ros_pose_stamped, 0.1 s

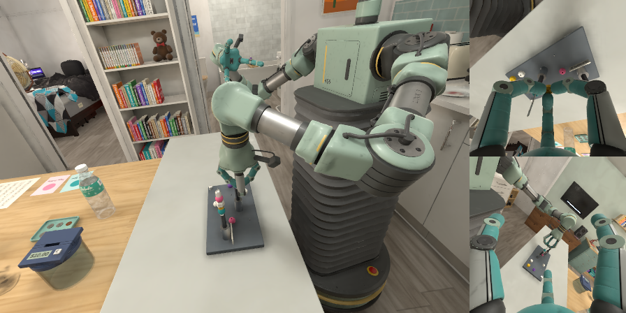R 397 -148 377, -10 99 -7, 98 11 13, 142, tips 0 -82 147, 71 41 147, -71 41 147. L 521 217 130, -2 -15 -99, 19 97 -15, 9, tips 0 14 132, 10 -6 132, -10 -6 132. Base. Camera 611 660 492, -16 -85 -51, -96 25 -11
right_pose: {position: {x: 0.3970, y: -0.1477, z: 0.3772}, orientation: {x: -0.452, y: -0.575, z: -0.490, w: 0.475}}
right_gripper: {position: 0.1421}
right_thumb: {thumb_x: 0.0000, thumb_y: -0.0818, thumb_z: 0.1467}
right_index: {index_x: 0.0707, index_y: 0.0408, index_z: 0.1467}
right_middle: {middle_x: -0.0707, middle_y: 0.0408, middle_z: 0.1467}
left_pose: {position: {x: 0.5214, y: 0.2168, z: 0.1297}, orientation: {x: -0.096, y: -0.992, z: 0.077, w: 0.004}}
left_gripper: {position: 0.0091}
left_thumb: {thumb_x: 0.0000, thumb_y: 0.0141, thumb_z: 0.1322}
left_index: {index_x: 0.0100, index_y: -0.0057, index_z: 0.1319}
left_middle: {middle_x: -0.0104, middle_y: -0.0061, middle_z: 0.1322}
base: {forward: 0.0000, left: 0.0000, turn_left: 0.000}

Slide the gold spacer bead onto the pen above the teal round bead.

right_pose: {position: {x: 0.3973, y: -0.1480, z: 0.3770}, orientation: {x: -0.452, y: -0.575, z: -0.490, w: 0.474}}
left_pose: {position: {x: 0.5293, y: 0.1901, z: 0.1733}, orientation: {x: -0.096, y: -0.992, z: 0.077, w: 0.006}}
left_gripper: {position: 0.0000}
left_thumb: {thumb_x: 0.0000, thumb_y: 0.0071, thumb_z: 0.1272}
left_index: {index_x: 0.0040, index_y: -0.0007, index_z: 0.1269}
left_middle: {middle_x: -0.0034, middle_y: -0.0001, middle_z: 0.1262}
base: {forward: -0.0001, left: 0.0000, turn_left: 0.000}
